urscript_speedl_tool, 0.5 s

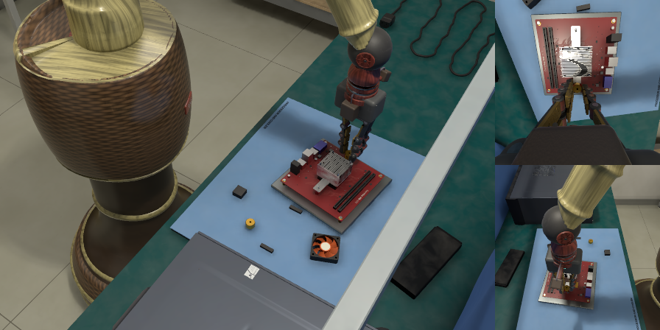R 227 911 832, 1 100 0, -76 1 65, 18. Camera 997, 0 76 65, 100 0 0

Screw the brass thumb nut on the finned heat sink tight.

speedl(in_tool([-0.001, 0.000, 0.001, 0.00, 0.01, 0.68]), a=5)
rq_move(190)
